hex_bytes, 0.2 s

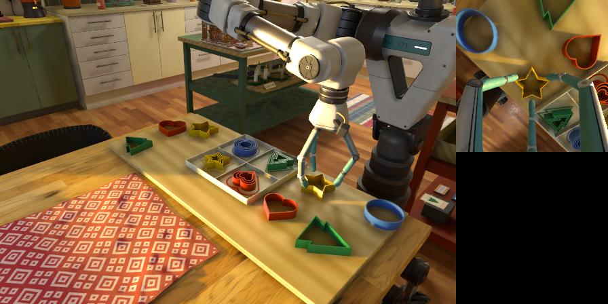R 226 453 663, 0 100 0, -89 0 45, 72, tips 0 -42 199, 37 21 199, -37 21 199. Base. Camera 503, 0 50 87, 100 -1 0

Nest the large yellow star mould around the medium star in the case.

80180188C800800800A138008338007DC7F28008247F2800800800800
